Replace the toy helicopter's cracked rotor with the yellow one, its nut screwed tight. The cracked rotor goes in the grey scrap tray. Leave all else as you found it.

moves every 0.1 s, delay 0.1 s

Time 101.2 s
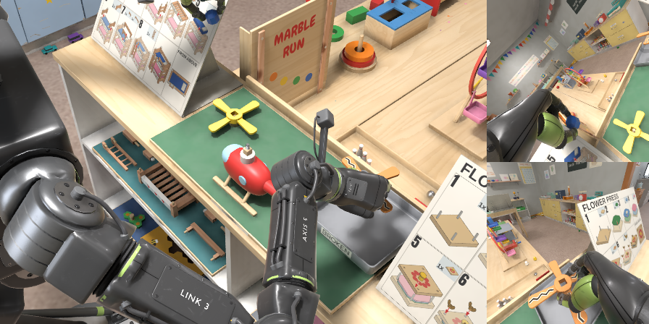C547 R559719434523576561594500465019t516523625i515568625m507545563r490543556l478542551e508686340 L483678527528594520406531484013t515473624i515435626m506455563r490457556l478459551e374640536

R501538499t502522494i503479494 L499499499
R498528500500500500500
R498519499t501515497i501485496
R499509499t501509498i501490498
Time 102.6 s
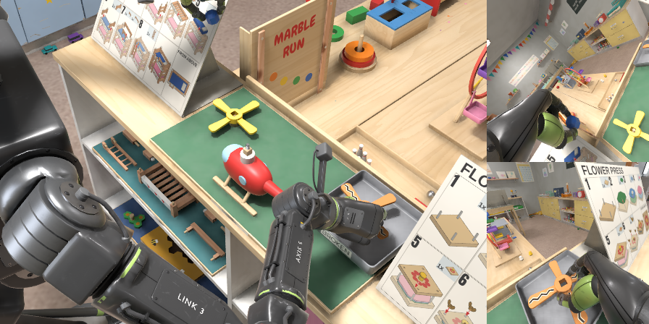C547 R559732434523576561594500465020t515522625i515569625m507545563r490543556l478542551e504692340 L483678527528594520406531484013t514473624i515435626m506455563r490457556l478459551e374640536

R503504500
R507510501
R505513501
R501512499
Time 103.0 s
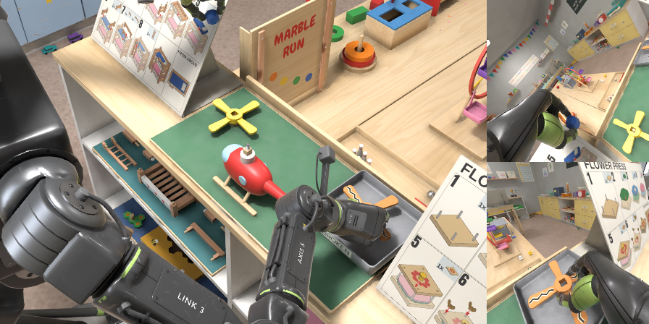C547 R561737435523576561594500465020t515522625i515569625m507545563r490543556l478542551e504694342 L483679527528594520406531484013t514473624i515435626m506455563r490457556l478459551e374640536

R499511499e500501501
R500509499e500500502
R500504499e499501501
hold
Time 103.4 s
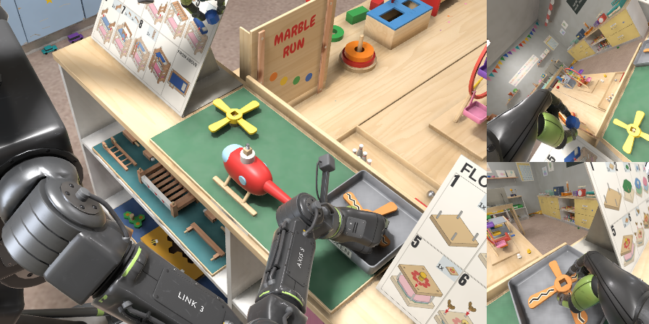C547 R561740435523576561594500465020t515522625i515569625m507545563r490543556l478542551e504694342 L483678527528594520406531485013t514473624i515435626m506455563r490457556l478459551e374640536

hold
Rt501513497i502488497
Rt500510498i501490498
Rt500503500i500497500
Rt500499500i500501500
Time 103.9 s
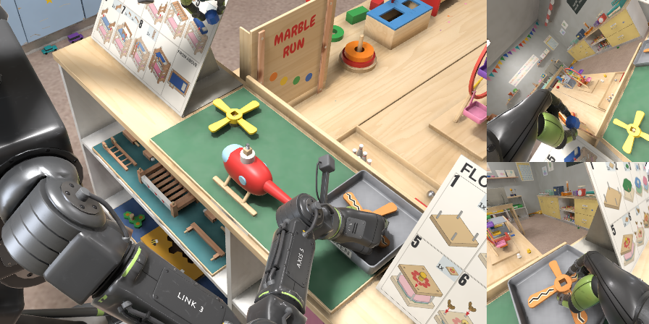C547 R561740435523576561594500465020t516522625i515570626m507545563r490543556l478542551e504694342 L483678527528594520406531484013t514473624i515435626m506455563r490457556l478459551e374640536

Rt500496500i500503500
Rt500495500i500505500
Rt499483499i500517499m500499505r500498504l501498502
R500497500t499470498i500525499m500499506r500499503l501497503
